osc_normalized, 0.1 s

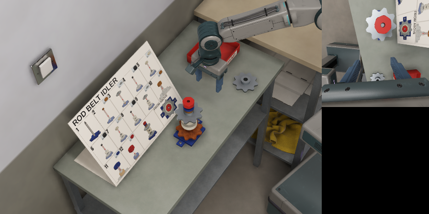R 420 433 229, 0 0 -100, 98 19 0, 70. Camera -399 1219 1621, 49 -35 -80, -64 -76 -6

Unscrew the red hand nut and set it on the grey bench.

[-0.002, 0.125, 0.005, 0.003, 0.000, -0.115, -0.27]
